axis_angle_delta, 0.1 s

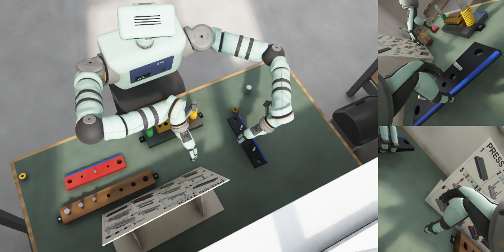R 484 3 95, -1 3 -100, 100 1 -1, 69, tips 13 -1 105, 20 80 106, 5 81 105. L 536 239 62, 0 0 -100, 2 100 0, 49, tips 13 -8 105, 21 -69 105, 6 -69 105. Base. Camera 885 -245 1229, -39 23 -89, 44 90 4

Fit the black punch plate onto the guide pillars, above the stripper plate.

right position: 0.0 0.0 0.0; gripper: 6.9; thumb: 0.0 -0.1 0.0; index: 0.0 0.1 0.0; middle: 0.0 0.0 0.0
left position: 0.0 0.0 0.4; rotation: 0.35 0.91 0.20 0.1; gripper: 3.4; thumb: 0.5 -5.0 -2.0; index: -0.3 2.8 -0.7; middle: -0.1 2.7 -0.9
base: 0.0 0.0 0.0
